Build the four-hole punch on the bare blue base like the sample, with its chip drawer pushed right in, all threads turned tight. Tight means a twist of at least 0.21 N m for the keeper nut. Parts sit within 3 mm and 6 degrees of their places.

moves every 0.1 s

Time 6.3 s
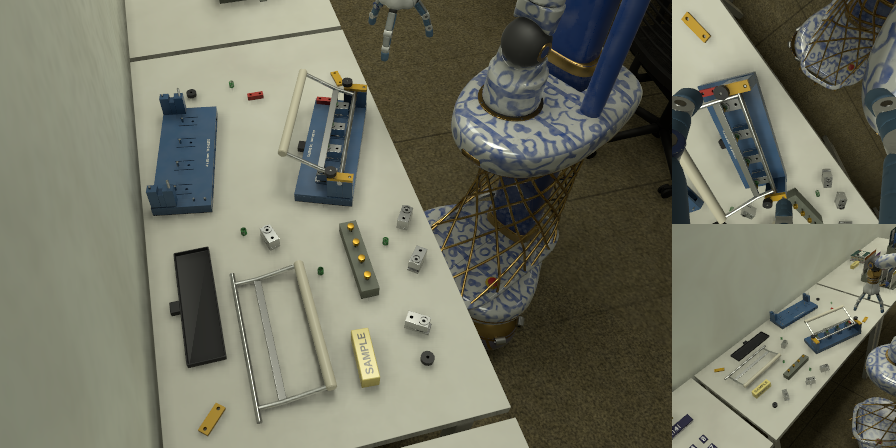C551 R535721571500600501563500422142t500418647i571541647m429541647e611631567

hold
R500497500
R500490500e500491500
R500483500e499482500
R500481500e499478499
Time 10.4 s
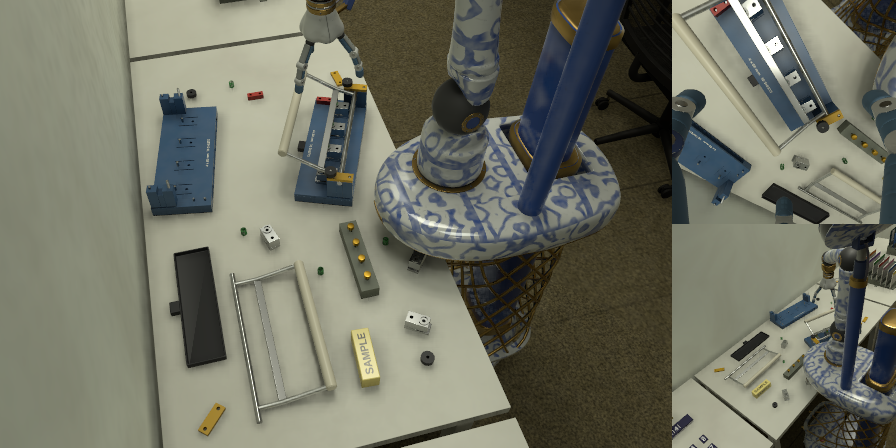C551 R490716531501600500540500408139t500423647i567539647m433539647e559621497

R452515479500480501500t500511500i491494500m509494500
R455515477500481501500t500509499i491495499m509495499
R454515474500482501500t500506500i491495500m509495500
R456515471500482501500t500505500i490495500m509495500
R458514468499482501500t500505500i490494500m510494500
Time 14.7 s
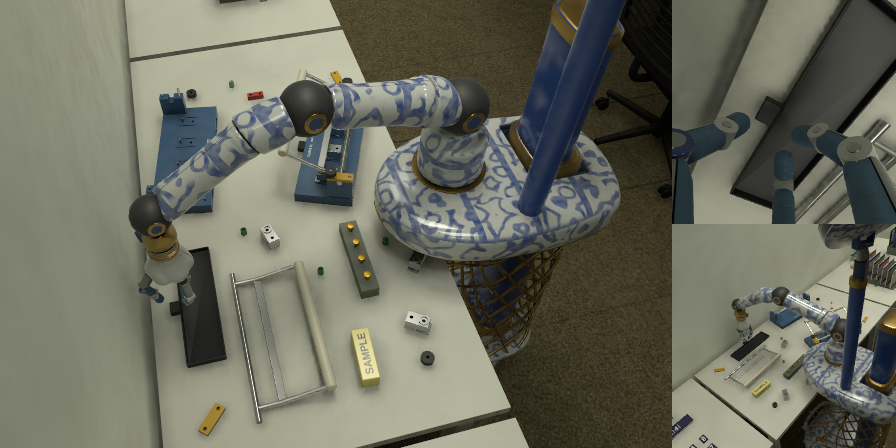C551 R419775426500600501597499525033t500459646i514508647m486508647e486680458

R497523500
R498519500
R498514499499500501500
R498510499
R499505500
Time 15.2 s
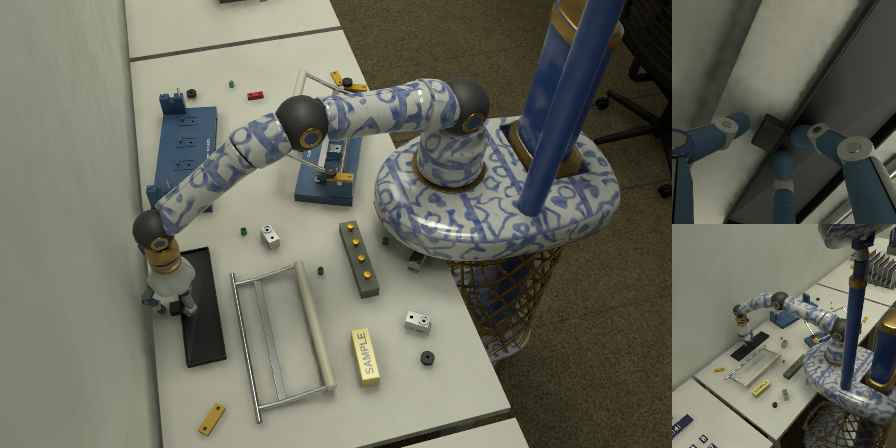C551 R418785426500600500597500525032t500459646i513508646m486508647e485687458

hold
Rm501501500
Rm501501501
R500501500i501500501
R500494500
R500486501i502499502
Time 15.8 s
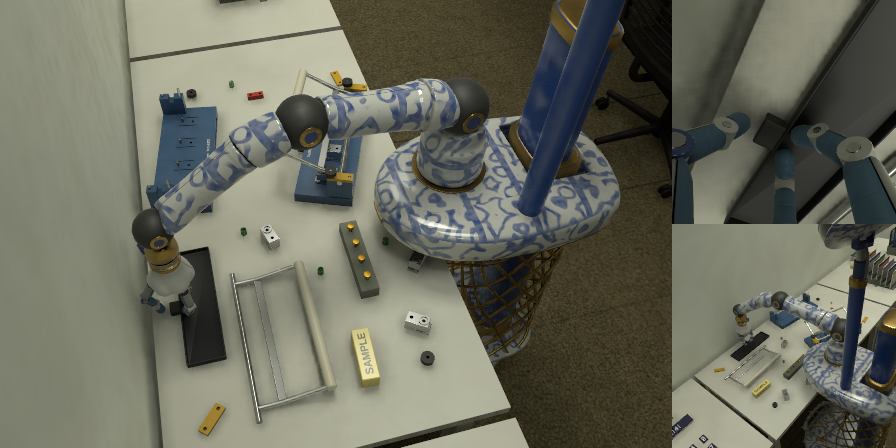C551 R418784426500600500597500525032t500459646i514508647m487508647e485687458

R500481501i500499500
R500480500i499500499m499500499
R500488500
hold
hold
hold
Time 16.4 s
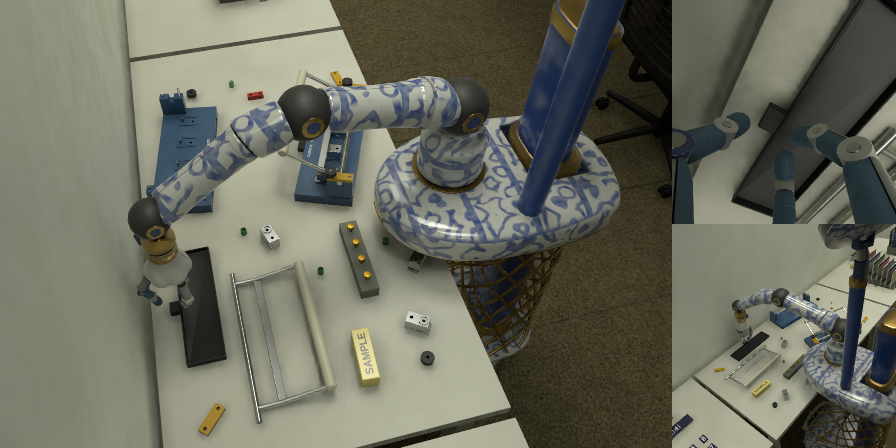C551 R418777426500600500597500525032t500459646i513508647m486508646e486682459

R502511500m500499500
R503522500500501500500
R501522500
R500515500
R499507500
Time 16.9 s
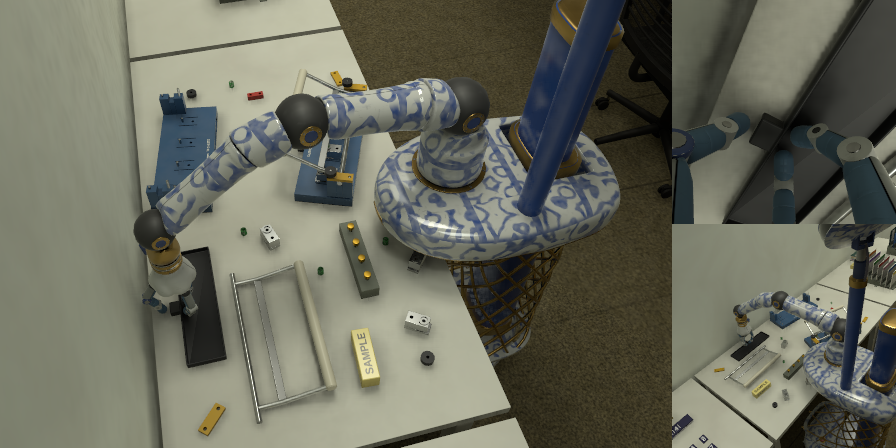C551 R418785426500600500597500524032t500459646i513508646m487508646e485687458

hold
Ri501500501m500500501
Ri502500502
R500502500i503500502m500501502
R500495500i503500503m499501502
R500487500i504500502
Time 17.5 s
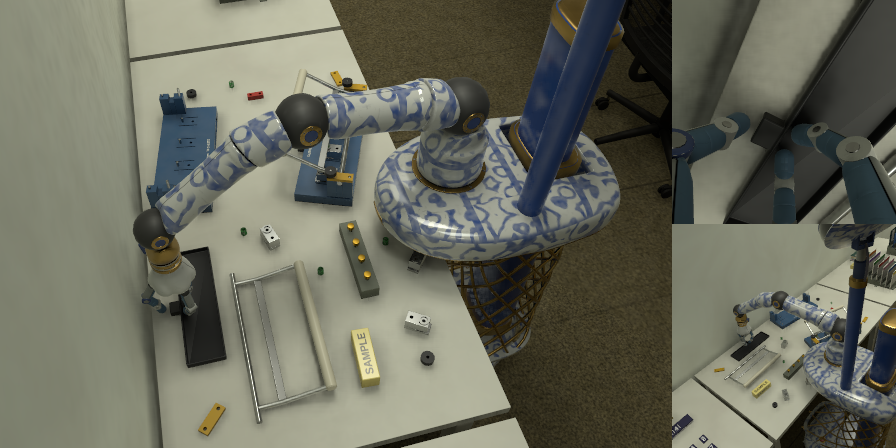C551 R418783426500600500597500524034t500459646i515508648m486508648e485686458

R500481500i501500500m499500500
R500480500i498500498m500499499
R500488500
hold
hold
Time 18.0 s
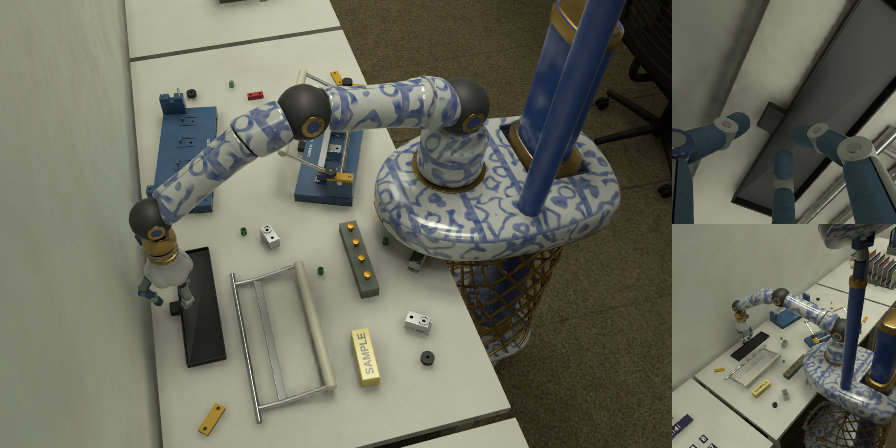C551 R418777426500600500597500524032t500459646i514508647m486507647e486682459

R501511501e500505496
R501521501500499500500
R500520500
R499514500
R499506500
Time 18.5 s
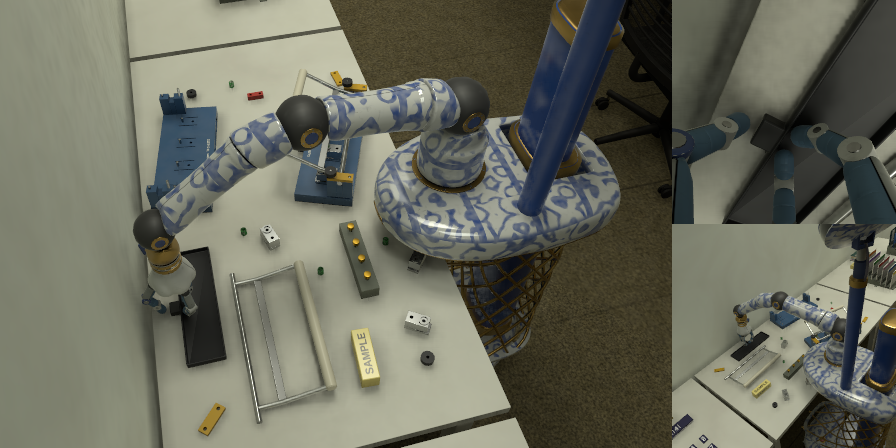C551 R418784426500600500597500525032t500459646i514508647m487508647e485687457

R500503500
hold
Ri499500500m499500499
R500502500i499500501m499500500
R500495500
R500486499
R500480500
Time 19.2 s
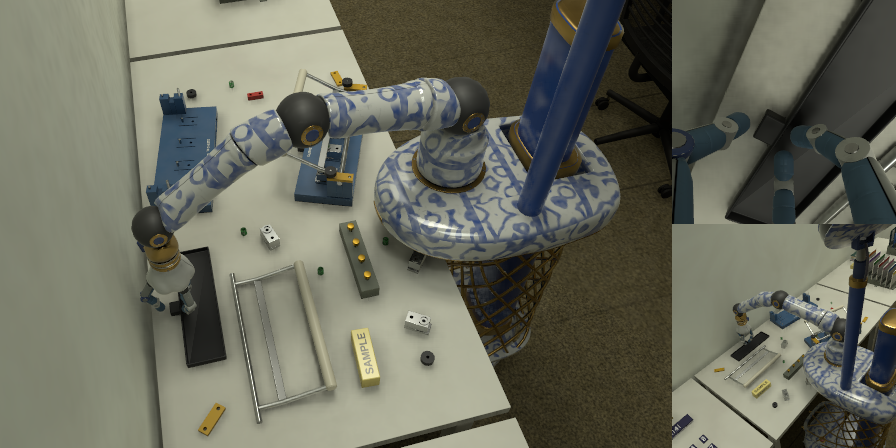C551 R418781426500600500597500525032t500459647i513508647m486508647e485685458

R500480500i500500499m501500500
R500489500
R500496500
Ri501500500
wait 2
R501500501
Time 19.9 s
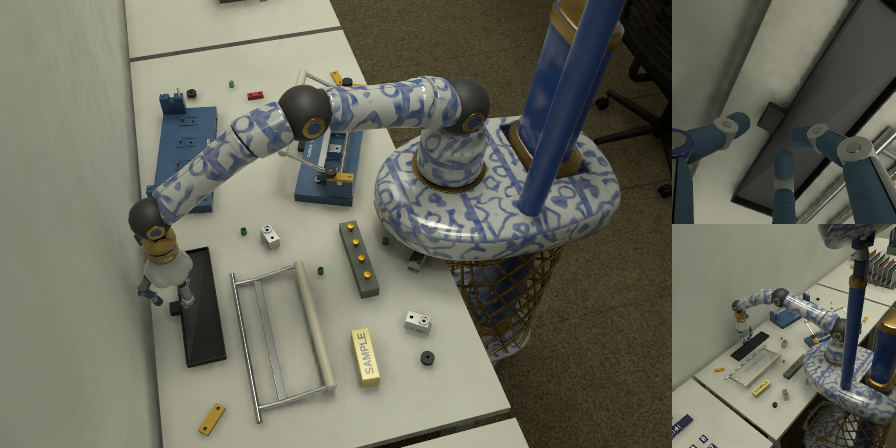C551 R418777426500600500597500525032t500459647i513508646m487508647e486682458

R502500501
hold
R501500500
hold
hold
R500510500
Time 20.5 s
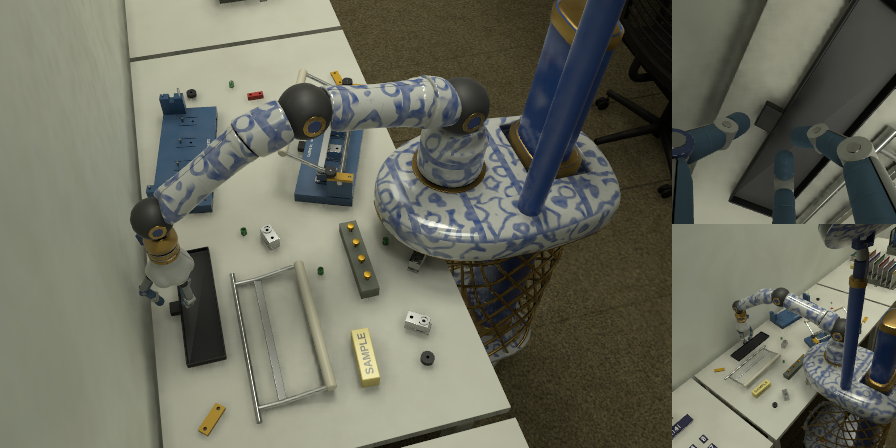C551 R419777426500600500597500525032t500459647i513508646m487508647e486681458

R499520500
R498521499
R498514499
R499507500
hold
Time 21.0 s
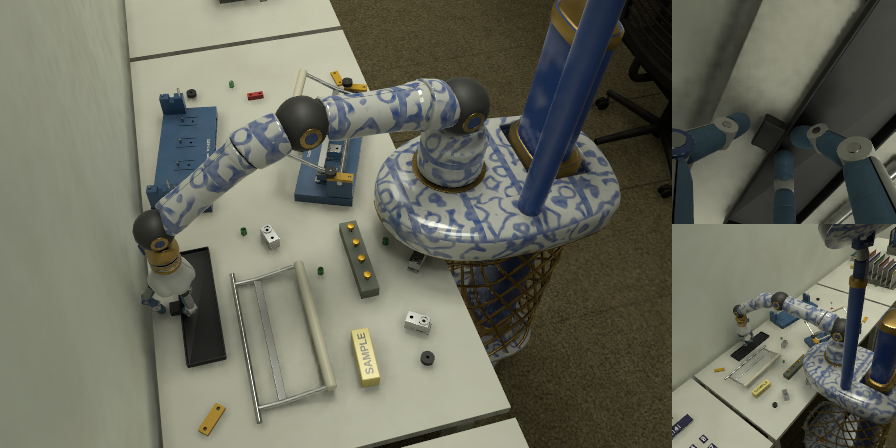C551 R418785426500600500597500525032t500459647i513507646m487508646e485687458

hold
R500494500i501501501m499500501
R500485500i501501502
R500480500i501500501
R500481500i499500500
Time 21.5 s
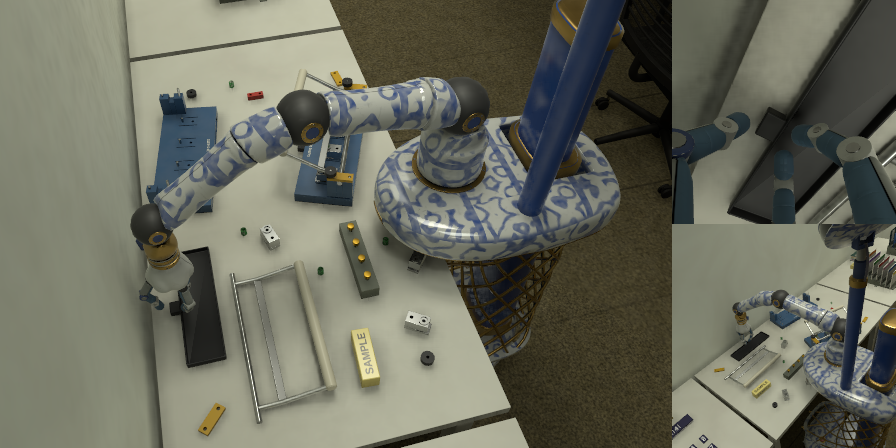C551 R418779426500600500597500525033t500459647i514508648m486508647e485683458

R500489500m501500499
R500495500
hold
hold
R501512501
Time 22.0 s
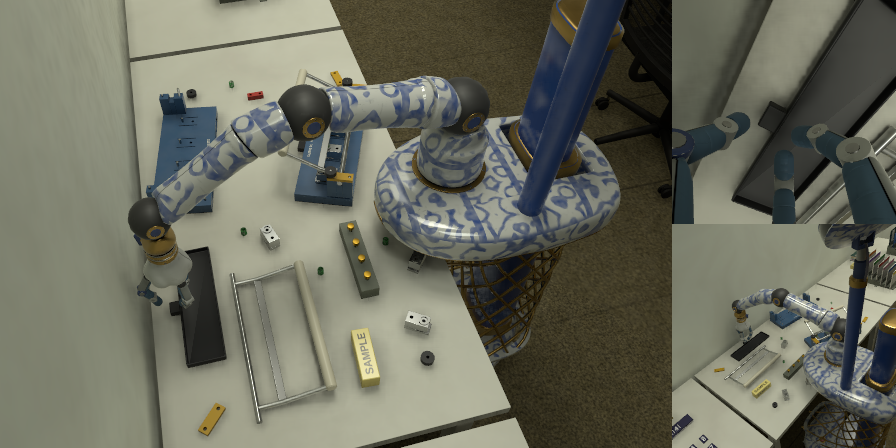C551 R418776426500600500597500525032t500459647i513508647m487508646e486682458

R502522502
R501521501
R500515500
R499508500
Ri501499500
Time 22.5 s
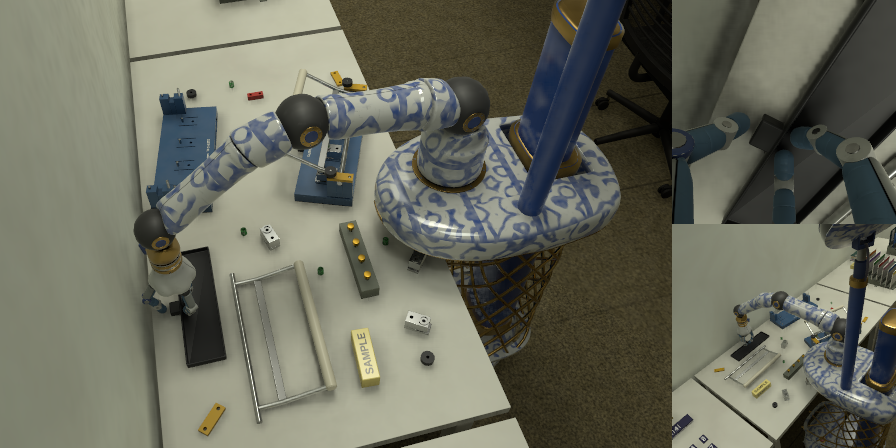C551 R418785427500600500597500525031t500459647i512508646m487508646e485687458

Ri503499500
Ri504499501m499500501
Ri505499502
R500501500i506499502m497501502
R499500500i506500503m496501503
Ri506501503m495501503
Ri503502503
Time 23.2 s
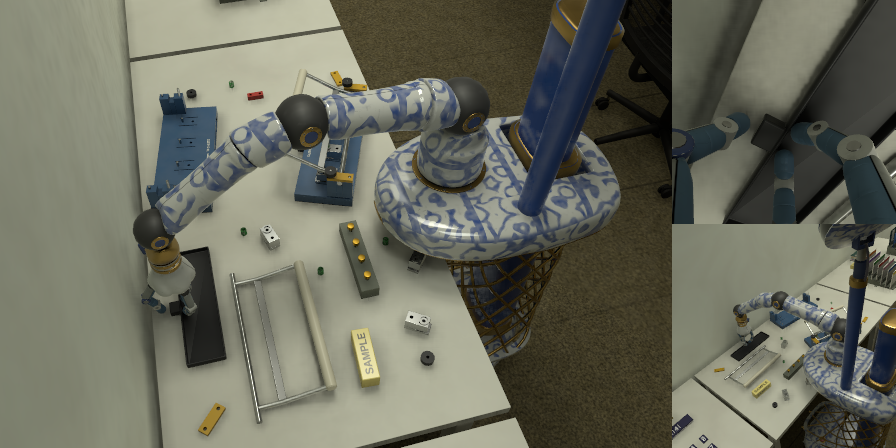C551 R418784426500600500597500525034t500459647i516507648m486508648e485687458

hold
hold
Rt500510500i496502497m502500497
Rt500511503i495503497
Rt500511503i495504497m502501497
Rt500513501i497503497m501500498
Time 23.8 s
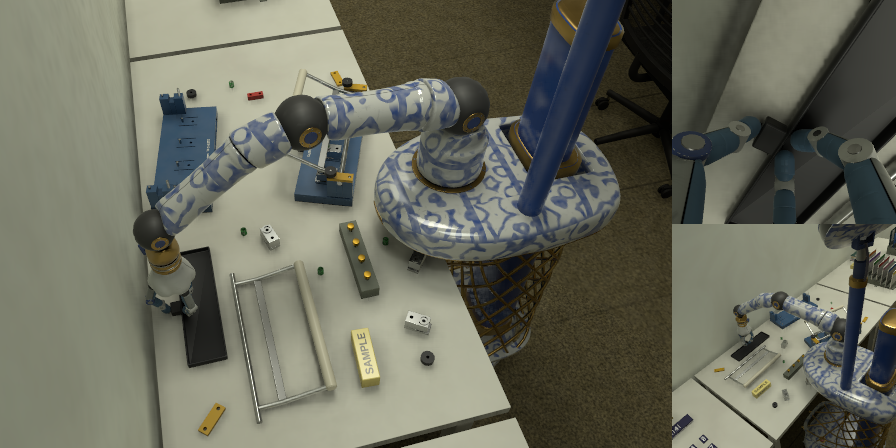C551 R418785426500600500597500525024t500470649i510510645m488508645e485687458

Rt500514500i501500500m500500501
Rt500516498i503498502m499499502
Rt500518496i505496503m499496502
Rt500523492i505491503m498492502
Rt500527487i506488502m497488501
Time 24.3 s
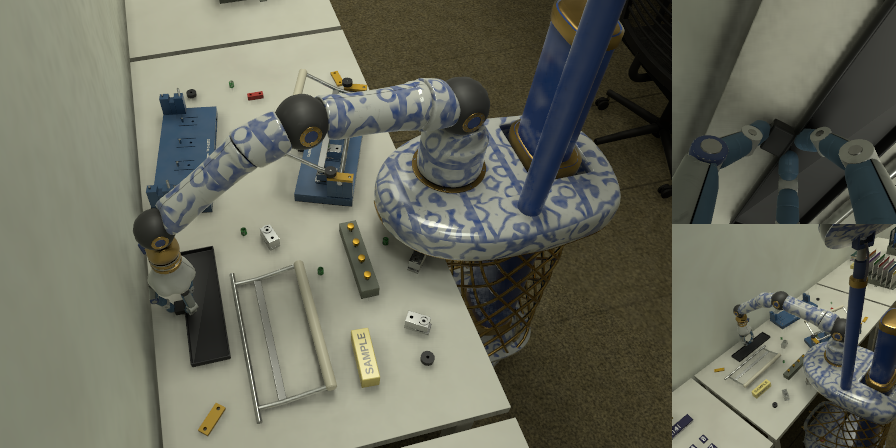C551 R418784426500600500597500525021t500478651i512512647m488512648e485687458

Rt500528486m496486501
Ri505487500m497486499
hold
R501502500
R501497500
R500492500
